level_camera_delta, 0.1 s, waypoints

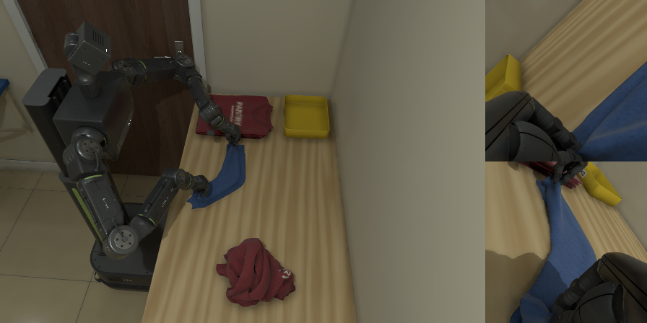R -166 1225 893, 1 100 0, 81 -1 59, 0, tips 12 34 105, 18 43 106, 5 44 106, -10 38 103, -23 40 92. L -35 1224 1156, 1 100 0, -100 1 1, 0, tips 12 -33 104, 19 -42 105, 4 -40 105, -10 -38 103, -23 -40 92. Base. Camera 1265, 0 76 65, 100 -1 0

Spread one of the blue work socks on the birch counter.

R503521498500502500500t507542471i497475486m499487493r500501500l500501500 L503522498500500499501t507460472i495525485m501512493l500500500
